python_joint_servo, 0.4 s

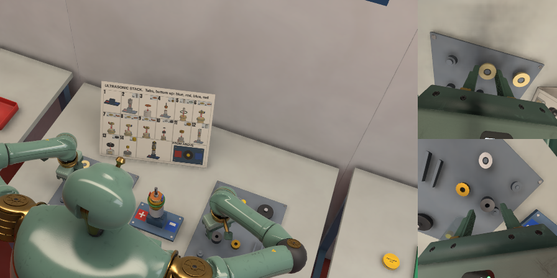R joints 73 50 -94 109 94 -89 43, 416 -227 60, 0 0 -100, -73 69 0, 56. L joints 63 58 -84 96 93 -82 -25, 439 340 26, -1 0 -100, 100 2 -1, 36. Torso joints 337. Base. Camera -391 -360 1641, 59 15 -79, 33 -94 7
right.servo_j([1.271, 0.865, -1.636, 1.904, 1.636, -1.556, 0.743])
right.gripper.move(0.056)
left.servo_j([1.091, 1.021, -1.459, 1.678, 1.623, -1.437, -0.434])
left.gripper.move(0.036)
torso.move(0.337)
base.move(0.000, 0.000, 0.000)

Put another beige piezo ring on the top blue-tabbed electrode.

left.servo_j([1.128, 1.042, -1.451, 1.729, 1.664, -1.493, -0.394])
left.gripper.move(0.032)
base.move(0.000, 0.000, -0.001)
